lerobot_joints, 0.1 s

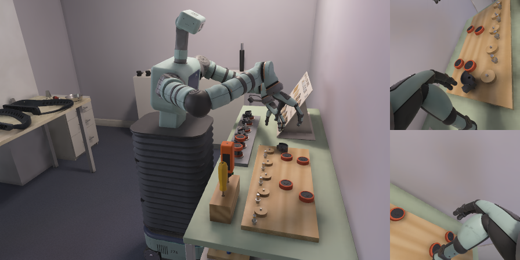R joints 76 72 -49 105 95 -107 101, 567 -288 251, 0 1 -100, 94 -33 0, 74, tips 13 -4 105, 20 83 106, 5 83 106. L joints 68 30 -52 101 72 -90 63, 512 -26 115, 0 0 -100, -78 62 0, 74, tips 13 5 104, 20 -82 106, 5 -82 105. Torso joints 225. Base. Camera 542 -1339 661, -29 87 -40, 96 29 -5
{"right_j1.pos": 76.3, "right_j2.pos": 71.8, "right_j3.pos": -48.6, "right_j4.pos": 105.4, "right_j5.pos": 95.1, "right_j6.pos": -107.4, "right_j7.pos": 101.3, "right_grip.pos": 92, "right_thumb_x.pos": 13.1, "right_thumb_y.pos": -4.2, "right_thumb_z.pos": 104.8, "right_index_x.pos": 19.8, "right_index_y.pos": 83.0, "right_index_z.pos": 105.7, "right_middle_x.pos": 5.3, "right_middle_y.pos": 82.7, "right_middle_z.pos": 105.6, "left_j1.pos": 67.6, "left_j2.pos": 29.8, "left_j3.pos": -52.1, "left_j4.pos": 101.1, "left_j5.pos": 72.1, "left_j6.pos": -89.6, "left_j7.pos": 62.6, "left_grip.pos": 92, "left_thumb_x.pos": 12.7, "left_thumb_y.pos": 4.5, "left_thumb_z.pos": 104.4, "left_index_x.pos": 20.4, "left_index_y.pos": -82.1, "left_index_z.pos": 105.5, "left_middle_x.pos": 5.0, "left_middle_y.pos": -82.0, "left_middle_z.pos": 105.2, "t1.pos": 225.2, "forward.pos": 0.0, "left.pos": 0.0, "turn_left.pos": 0.0}

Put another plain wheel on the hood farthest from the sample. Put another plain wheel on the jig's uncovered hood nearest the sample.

{"right_j1.pos": 75.9, "right_j2.pos": 70.1, "right_j3.pos": -52.3, "right_j4.pos": 98.4, "right_j5.pos": 91.2, "right_j6.pos": -109.9, "right_j7.pos": 110.5, "right_grip.pos": 92, "right_thumb_x.pos": 13.1, "right_thumb_y.pos": -4.8, "right_thumb_z.pos": 104.7, "right_index_x.pos": 19.7, "right_index_y.pos": 83.6, "right_index_z.pos": 105.6, "right_middle_x.pos": 5.3, "right_middle_y.pos": 82.5, "right_middle_z.pos": 105.6, "left_j1.pos": 70.5, "left_j2.pos": 23.5, "left_j3.pos": -52.9, "left_j4.pos": 91.5, "left_j5.pos": 70.4, "left_j6.pos": -85.4, "left_j7.pos": 57.1, "left_grip.pos": 92, "left_thumb_x.pos": 12.7, "left_thumb_y.pos": 4.4, "left_thumb_z.pos": 104.4, "left_index_x.pos": 20.4, "left_index_y.pos": -82.3, "left_index_z.pos": 105.5, "left_middle_x.pos": 4.9, "left_middle_y.pos": -82.2, "left_middle_z.pos": 105.2, "t1.pos": 225.2, "forward.pos": 0.0, "left.pos": -0.1, "turn_left.pos": 0.0}
